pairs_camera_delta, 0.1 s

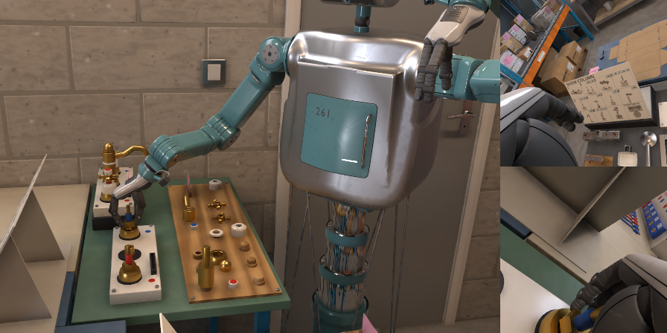R -329 149 1422, -3 94 33, -100 0 -8, 22, tips 14 27 124, 23 64 125, 4 64 125. L 311 -131 883, -3 94 34, 61 -25 75, 96, tips 15 12 123, 21 -106 124, 4 -106 125. Base. Camera 696, 3 -94 -34

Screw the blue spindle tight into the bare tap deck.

R: position x=+0 y=+0 z=-1 rotation rx=+0.4 ry=-0.8 rz=-0.7 grip=+1 thumb thumb_x=+0 thumb_y=-1 thumb_z=+0 index index_x=+0 index_y=+1 index_z=+0 middle middle_x=+0 middle_y=+1 middle_z=+0 | L: position x=+0 y=+0 z=+0 | base forward=+0 left=+0 turn_left=+0.0
